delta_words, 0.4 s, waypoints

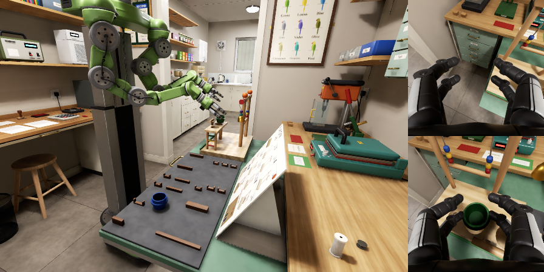R 116 246 1136, 81 59 4, 5 0 -100, 42, tips 18 -29 146, 18 29 147, -18 30 147, -18 -30 147. L 124 182 1425, 82 57 2, 2 0 -100, 60, tips 18 38 147, 18 -38 147, -18 -38 146, -18 38 147. Base. Camera 462, 1 33 94, 100 -3 0

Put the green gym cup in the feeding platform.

R left 3 down 4 away 1 open 1t500500500i500500500m500488497r500513497 L near 1 tipaway 0 open 1t500500499i500500499m500500500r500500500 B500500500
